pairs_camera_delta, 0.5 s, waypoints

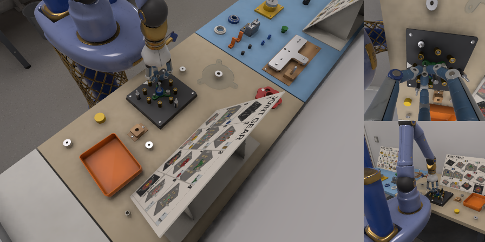R -87 -160 747, -6 46 88, 40 82 -41, 9, tips 0 -12 146, 12 6 146, -10 6 146. Base. Camera 1517, 3 -47 -88

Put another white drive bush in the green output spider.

position x=-2 y=+15 z=+23 rotation rx=-0.2 ry=+0.2 rz=-0.3 grip=-9 thumb thumb_x=+0 thumb_y=+4 thumb_z=-2 index index_x=-6 index_y=-3 index_z=-3 middle middle_x=+5 middle_y=-4 middle_z=-3
